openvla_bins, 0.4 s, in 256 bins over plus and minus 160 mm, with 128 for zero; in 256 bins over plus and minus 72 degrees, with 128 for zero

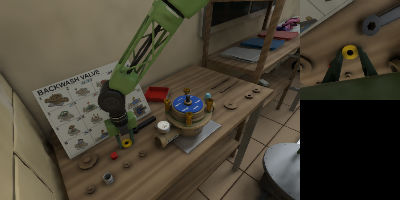R -99 182 667, 11 81 57, 90 -33 29, 43. Base. Camera 529, -11 -81 -57

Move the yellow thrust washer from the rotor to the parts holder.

128 131 130 128 128 128 142 128 128 128
